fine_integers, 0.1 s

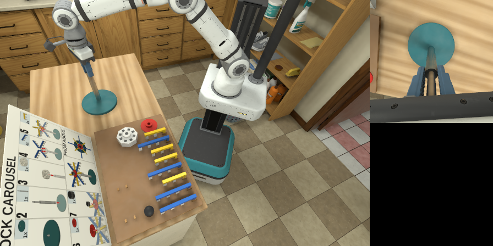R 371 -568 1064, 0 0 -100, -49 -87 0, 21. Base. Camera 892 -51 1605, -60 -10 -80, -28 96 9
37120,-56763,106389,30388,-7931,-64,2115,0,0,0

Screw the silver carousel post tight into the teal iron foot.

37131,-56786,106385,28725,-12712,-67,19,33,0,0
